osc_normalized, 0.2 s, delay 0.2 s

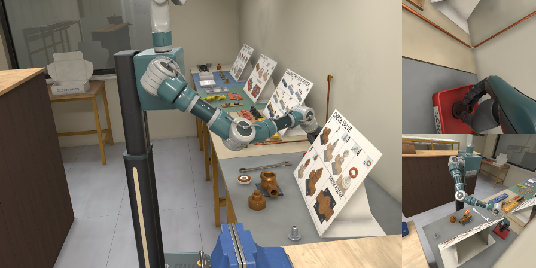R 673 88 40, 27 -14 -95, 48 88 0, 10, tips 14 34 124, 23 57 125, 6 60 125, -10 42 56, -22 42 51. Base. Camera 365 -1406 684, -12 93 -34, 99 11 -6

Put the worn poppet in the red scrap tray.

[-0.002, -0.001, -0.013, 0.000, 0.000, 0.000, 0.81, -0.012, -0.053, 0.013, 0.003, 0.021, 0.005, 0.001, 0.032, 0.008, 0.000, 0.000, 0.000, 0.000, 0.000, 0.000, 0.000, 0.000, 0.000]
